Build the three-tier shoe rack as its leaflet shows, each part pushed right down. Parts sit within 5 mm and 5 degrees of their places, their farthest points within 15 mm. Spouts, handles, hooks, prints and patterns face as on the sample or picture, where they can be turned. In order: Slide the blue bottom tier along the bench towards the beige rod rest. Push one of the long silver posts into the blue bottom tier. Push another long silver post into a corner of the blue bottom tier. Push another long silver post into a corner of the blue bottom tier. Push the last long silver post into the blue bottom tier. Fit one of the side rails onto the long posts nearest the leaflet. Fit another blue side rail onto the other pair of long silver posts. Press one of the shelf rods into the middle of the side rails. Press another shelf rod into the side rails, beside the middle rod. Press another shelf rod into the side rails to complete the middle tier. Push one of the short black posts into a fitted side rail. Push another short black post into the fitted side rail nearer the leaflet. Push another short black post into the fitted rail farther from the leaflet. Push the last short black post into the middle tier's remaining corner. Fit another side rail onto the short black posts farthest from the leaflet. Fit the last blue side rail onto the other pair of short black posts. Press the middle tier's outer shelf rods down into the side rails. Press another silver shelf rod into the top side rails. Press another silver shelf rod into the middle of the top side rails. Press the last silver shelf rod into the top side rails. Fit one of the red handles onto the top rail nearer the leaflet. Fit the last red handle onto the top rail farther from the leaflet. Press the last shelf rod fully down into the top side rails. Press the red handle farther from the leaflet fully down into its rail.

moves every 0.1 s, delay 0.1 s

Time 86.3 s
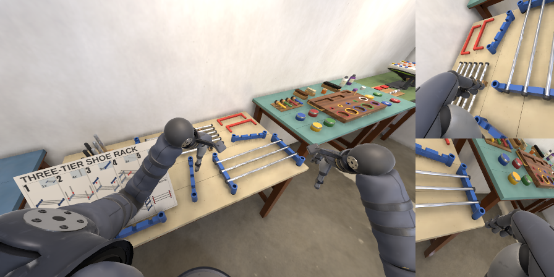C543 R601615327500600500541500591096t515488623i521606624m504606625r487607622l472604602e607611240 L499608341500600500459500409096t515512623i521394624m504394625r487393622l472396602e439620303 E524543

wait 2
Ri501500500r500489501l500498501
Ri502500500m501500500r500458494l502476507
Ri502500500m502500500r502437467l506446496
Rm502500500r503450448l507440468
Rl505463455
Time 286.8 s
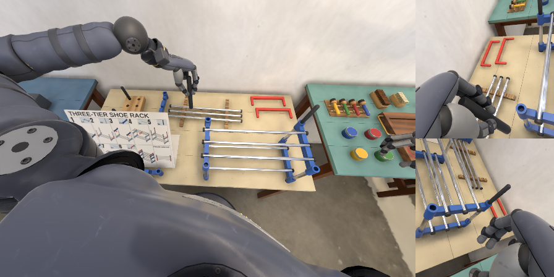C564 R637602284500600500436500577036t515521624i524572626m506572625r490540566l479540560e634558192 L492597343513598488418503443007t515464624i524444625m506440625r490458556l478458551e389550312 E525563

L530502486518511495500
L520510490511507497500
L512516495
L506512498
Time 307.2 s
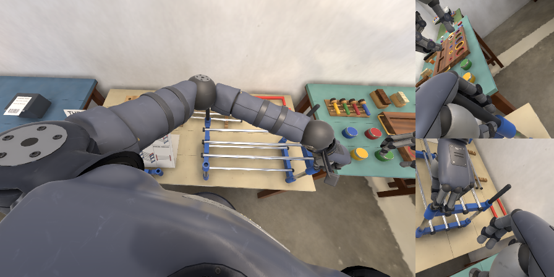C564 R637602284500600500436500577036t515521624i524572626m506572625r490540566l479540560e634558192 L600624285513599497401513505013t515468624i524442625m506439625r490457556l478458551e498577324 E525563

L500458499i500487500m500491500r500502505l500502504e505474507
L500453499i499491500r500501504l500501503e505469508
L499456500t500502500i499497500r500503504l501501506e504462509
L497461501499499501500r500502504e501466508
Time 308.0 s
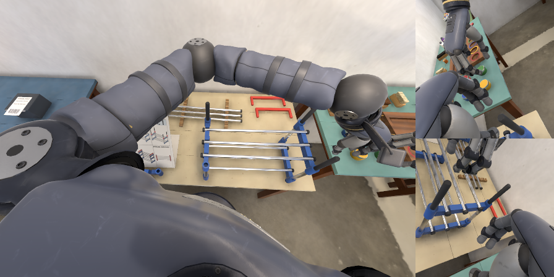C564 R637602284500600500436500577036t515521624i524572626m506572625r490540566l479539560e634558192 L594592287510599492401510494032t515476624i524429625m506430625r490460564l479460559e496558331 E525563

L447498523490478507500r500499501
L442501524490478507500r500499501e455503517
L440502524491478507500e450501516
L439501524491478507500e449500512
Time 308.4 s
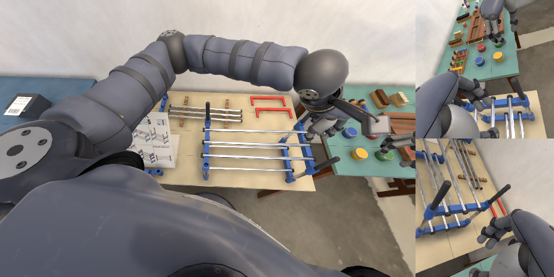C564 R637602284500600500436500577036t515521624i524572626m506572625r490540566l479539560e634558192 L572589296506598481408498462032t515476624i524430625m506430625r490460566l479461559e480559339 E525563

L439501524492477507500e447501509
L439502524492477507500e448499504
L440502524492478507500e445498501
L440501524493478507500e444497497
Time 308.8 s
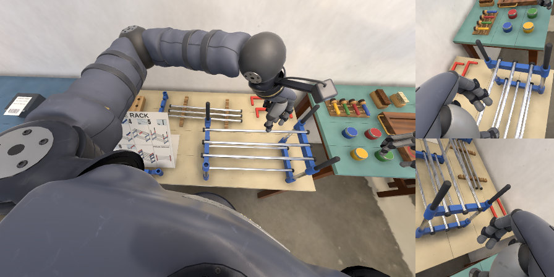C564 R638602284500600500436500577036t515521624i524572626m506572625r490540566l479540560e634558192 L543589307505595470429482432032t515476624i524430625m506430625r490460566l479461559e450558343 E525563

L439501524494477507500e441496493
L439501523494477507500e441494488
L439501523494477507500
L439501523494477507500
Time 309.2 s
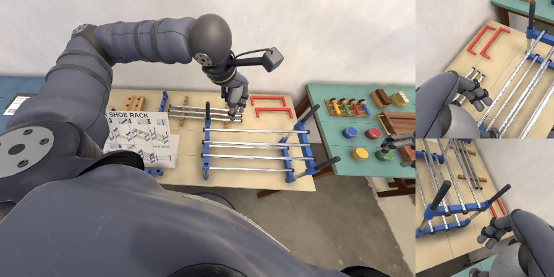C564 R638601284500600500436500577036t515521624i524572626m506572625r490540566l479539560e634558192 L520589316508593464454471416032t515476624i524430625m506430625r490460566l479461559e431557340 E525563

L438502523495477507500
L439501524496477507500
L439500523497477507500
L439500523497478507500
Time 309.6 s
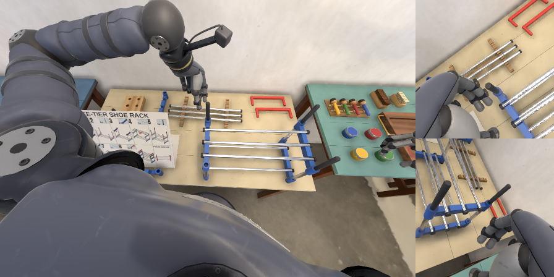C564 R638602284500600500436500577036t515521624i524572626m506572625r490540566l479540560e634558192 L494589327512591461488462408032t515476624i524430625m506430625r490460566l479461559e406554329 E525563

L440501523498478508500
L440500522498477508500
L440500522499477508500
L440500522500478508500
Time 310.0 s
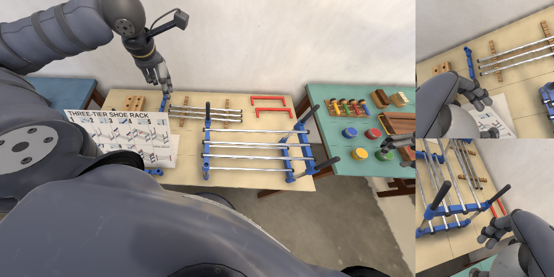C564 R638602284500600500436500577036t515521624i524572626m506572625r490540566l479540560e634558192 L468589337516591462524459412032t515476624i524430625m506430625r490460566l479461559e389550313 E525563

L441500522501478508500
L441500522501478508500
L441500522501478508500
L442500522502478509500
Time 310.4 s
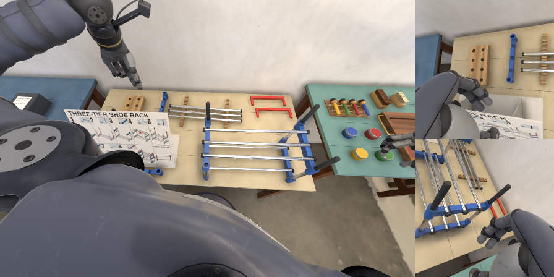C564 R638602284500600500436500577036t515521624i524572626m506572625r490540566l479540560e634558192 L442589347518593468556464426032t515476624i524430625m506430625r490460566l479461559e380546299 E525563

L447503520503476510500
L453508517504475511500
L455517517504478511500
L456525517504481510500e498502499
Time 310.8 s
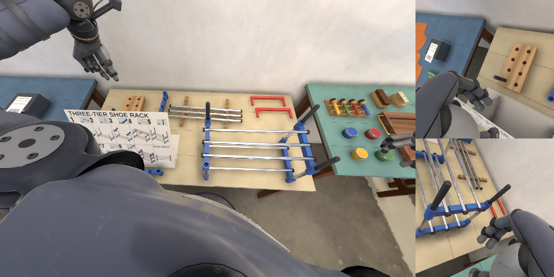C564 R638602284500600500436500577036t515521624i524572626m506572625r490540566l479540560e634558192 L416591357514597479586478453032t515476624i524430625m506430625r490460566l479461559e378544294 E525563

L458535516505482509500e500504502
L462544515506482509500
L468552512506481510500
L473556511507481511500
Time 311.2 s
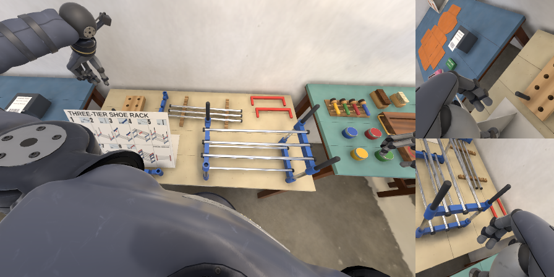C564 R638601284500600500436500577036t515521624i524572626m506572625r490540566l479539560e634558192 L397608364505599488597493478032t515476624i524430625m506430625r490460566l479461559e379546297 E525563

L476558510507481512500
L477557509507482512500
L480551508508484511500
L485543506507486509500
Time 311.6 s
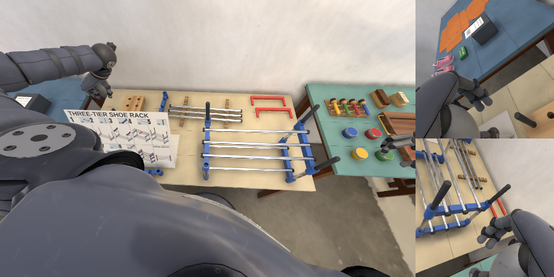C564 R637602284500600500436500577036t515521624i524572626m506572625r490540566l479540560e634558192 L387629368492600497600508503032t515476624i524430625m506430625r490460566l479461559e383552304 E525563

L491535504504492505500
L495528502
L498515501
L500505500
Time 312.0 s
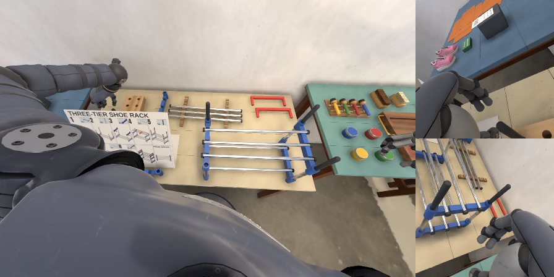C564 R638602284500600500436500577036t515521624i524572626m506572625r490540566l479540560e634558192 L382645370483599501597516517032t515476624i524430625m506430625r490460566l479461559e389560311 E525563

hold
hold
hold
hold
L501511500i500501500e505502506
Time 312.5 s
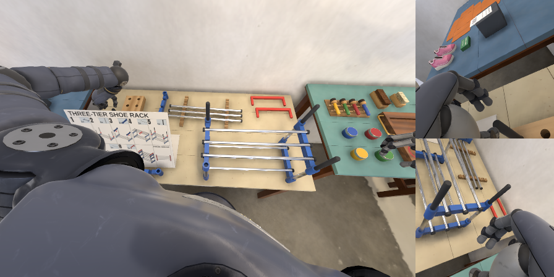C564 R638602284500600500436500577036t515521624i524572626m506572625r490540566l479539560e634558192 L382647370483599501597516517032t515476624i524430625m506430625r490460566l479461559e389560311 E525563

L501523499t501495500i500503500m500502500r500500499l500500499
L501530500t501500500i500501500m500500501r499500500l500501500
L500532500t501496500i500502500m500502500r500500499l500500499
L500526500t500500501m500502500r500500501l500500501
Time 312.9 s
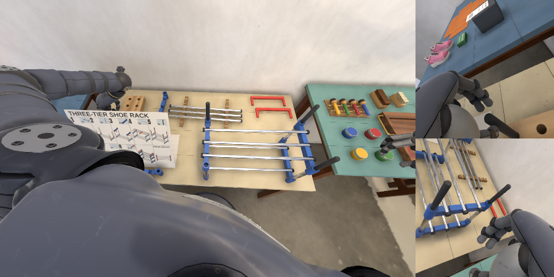C564 R637602284500600500436500577036t515521624i524572626m506572625r490540566l479539560e634558192 L382655370483599501597516517028t515474624i524431625m506431625r490460566l478461559e392564314 E525563

L500519500t500497500i500502500r501500500l501500500
L500514500t499501500i500501500m501500500r500500501
L500512500m501500500
L500507500m500500501
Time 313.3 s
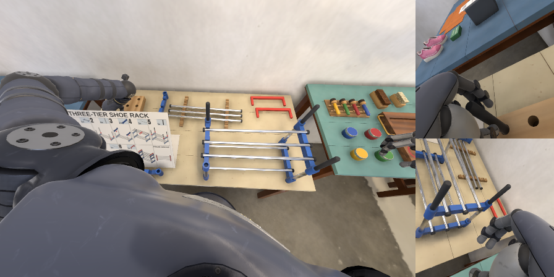C564 R638602284500600500436500577036t515521624i524572626m506572625r490540566l479540560e634558192 L382665370484599501597516517025t515472624i524433625m506433625r491460566l479461559e396569316 E525563

Lm499500500
L500500499
hold
L500500500
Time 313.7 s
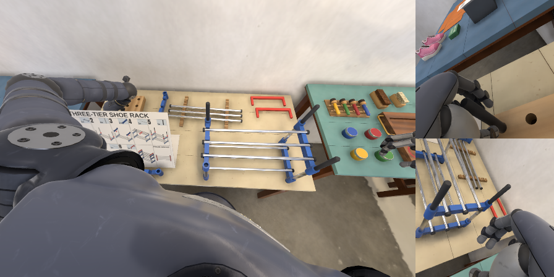C564 R638602284500600500436500577036t515521624i524572626m506572625r490540566l479540560e634558192 L382666370484599501597516517026t515474624i524433625m506432625r490460566l479461559e396570316 E525563

hold
Lt500496500i500505500m500505500
hold
Lt500496500i500505500m500505500
Lt500496500i500505500m500505500
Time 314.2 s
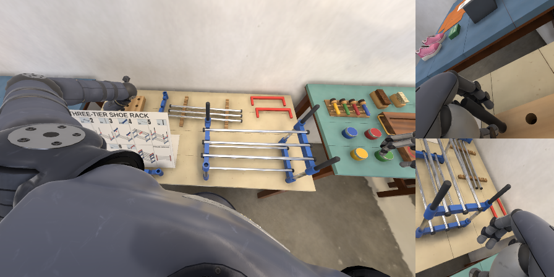C564 R638602284500600500436500577036t515521624i524572626m506572625r490540566l479539560e634558192 L382667370483599501597516517020t515471624i524437625m506436625r490460566l479461559e396570316 E525563

Lt500496500i500505500m500505500
Lt500496500i500505500m500505500
Lt500496500i500506500m500505500
Lt500501500i500506500m501500500
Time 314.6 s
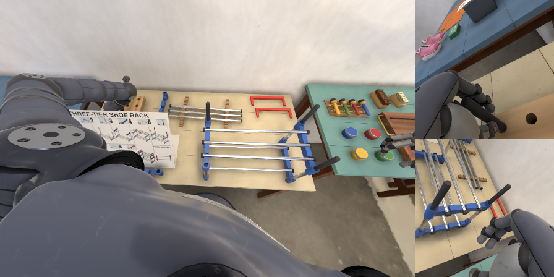C564 R637602284500600500436500577036t515521624i524572626m506572625r490540566l479540560e634558192 L382666370483599501597516517011t515468625i524443626m506442626r490460566l479461559e396570316 E525563

Lt500497499i500502499m500502499
Lt501491497i499502498m500503498r500500498l500500499
Lt501489497m500504498r500500497l500500497
Li499503499r500500497
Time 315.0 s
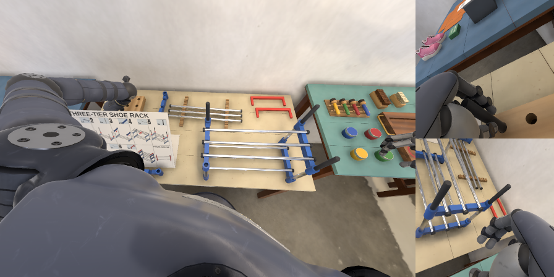C564 R638602284500600500436500577036t515521624i524572626m506572625r490540566l479540560e634558192 L382666370484599501597516517009t515467624i524444625m506442625r490460565l479461559e396570316 E525563

Lt501492498r500500497l501500497
Lm499505498r500500497
Li499504498r500500497l501499498
Lr500500497l500500498
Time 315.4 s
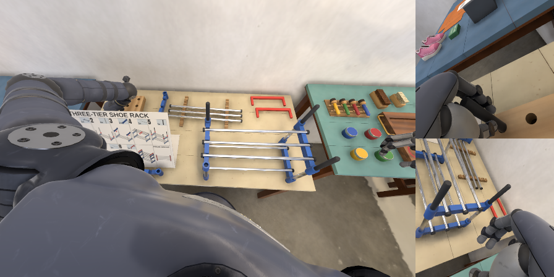C564 R637602284500600500436500577036t515521624i524572626m506572625r490540566l479539560e634558192 L382667370484599501597516517009t515466624i524444625m506442625r490460561l479461555e396570316 E525563

hold
L500492500i499504499r500499497l500500498
L500478500
L503469500500501500500
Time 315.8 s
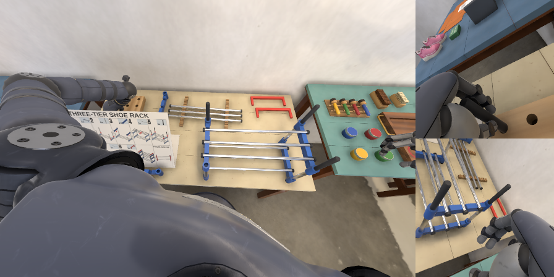C564 R638602284500600500436500577036t515521624i524572626m506572625r490540566l479539560e634558192 L382664370484599501597516517009t515466624i524444625m506442625r491459558l479460553e396570316 E525563

L510469500499504498500t500492498r499499499l500499499
L522470500498509496500t500491497
L536468501496516494500r499499499l500499499
L546465501496521493500r500499499l500499499
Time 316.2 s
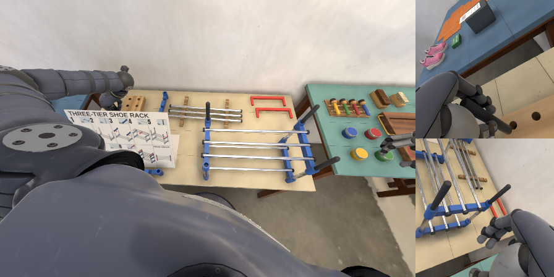C564 R638602284500600500436500577036t515521624i524572626m506572625r490540566l479540560e634558192 L392648370489599500599511502008t515466624i524444625m506442625r490458557l479459551e389560312 E525563

L550464501497523494500t500490497i499505498m500505498
L551464501498524495500t501489497i499506498m500506498r500499499
L551464500499525496500
L551464500500525497500
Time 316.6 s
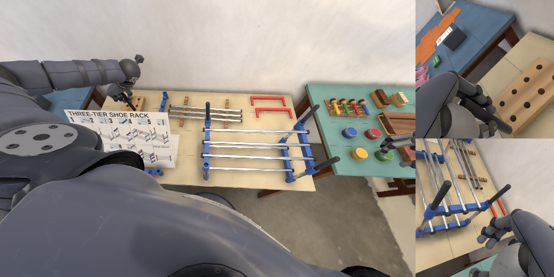C564 R637602284500600500436500577036t515521624i524572626m506572625r490540566l479540560e634558192 L411635370496600500596504471008t515466624i524445625m506443625r490457556l478458551e387556309 E525563

L551464500501524498500
L551465500502524500500
L552465500504525501500
L551465501505524502500e508499512
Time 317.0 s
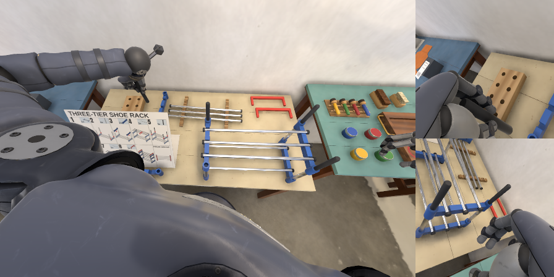C564 R638602284500600500436500577036t515521624i524572626m506572625r490540566l479539560e634558192 L434619370497600503579504438008t515466624i524445625m506443626r490457556l478458551e387555310 E525563

L549466500506523503500e512499515
L544470499506520503500e512499515
L534476499505515502500
L522485500504509501500
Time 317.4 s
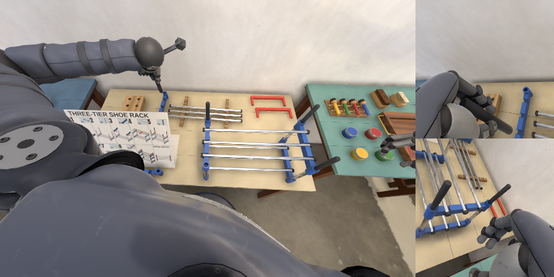C564 R637601284500600500436500577036t515521624i524572626m506572625r490540566l479540560e634558192 L454604370495599513554513417008t515466624i524445625m506443626r490457556l478458551e392554316 E525563

L509494500502504501500
L501499500
hold
hold
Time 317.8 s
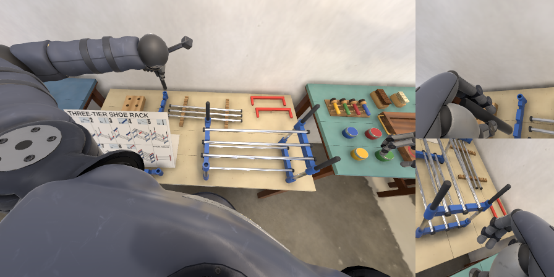C564 R638601284500600500436500577036t515521624i524572626m506572625r490540566l479540560e634558192 L458602370495599516549516415008t515466624i524445625m506443626r490457556l478458551e395554319 E525563

hold
hold
hold
L500500499
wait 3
B500500505
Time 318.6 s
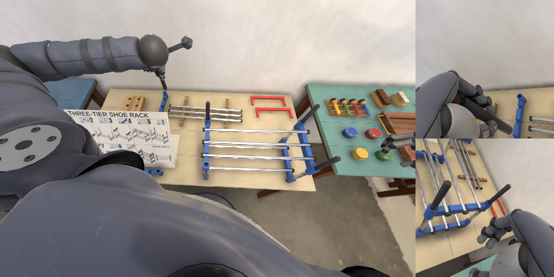C564 R638601284500600500436500577036t515521624i524572626m506572625r490540566l479539560e634558192 L458602370495599516549516415008t515466624i524445625m506443626r490457556l478458551e394554319 E525563

B500500518
L499500500 B500500537
R498499502 B500500552
L497501501 B500500558
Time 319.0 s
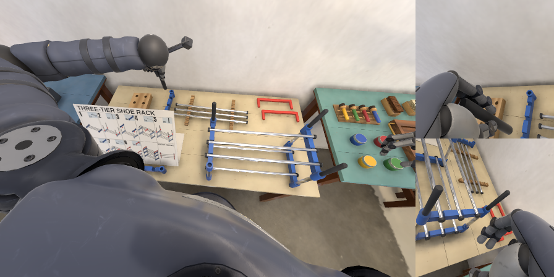C564 R637602284500600500436500577036t515521624i524572626m506572625r490540566l479539560e633558190 L457601370495599516549516415008t515466624i524445625m506443626r490457556l478458551e396554321 E525563

B500500555
B500500545
B500500527
R502501498 L502499499 B499500509
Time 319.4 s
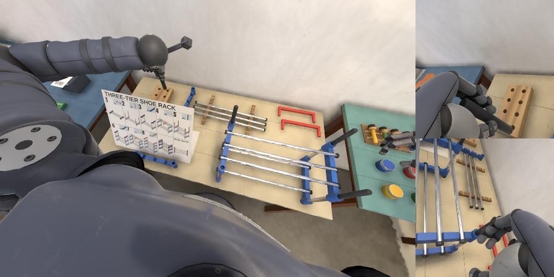C564 R637601284500600500436500577036t515521624i524572626m506572625r490540566l479540560e635558192 L457602370495599516549516415008t515466624i524445625m506443626r490457556l478458551e395554318 E525563

R502501498 L503499500 B497500499
B495500498
B496500498
R499499499 B499500489
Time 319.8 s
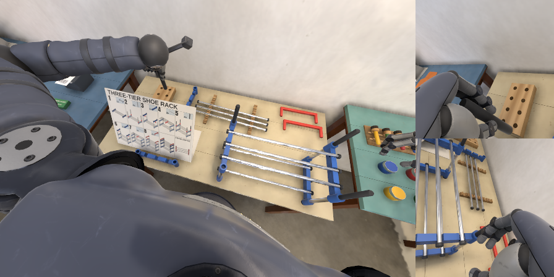C564 R637602284500600500436500577036t515521624i524572626m506572625r490540566l479540560e634558193 L458602370495599516549516415008t515466624i524445625m506443626r490457556l478458551e394554319 E525563

B500500471
R502501500 L502501501 B500500454
B500500446
L503498498 B500500450
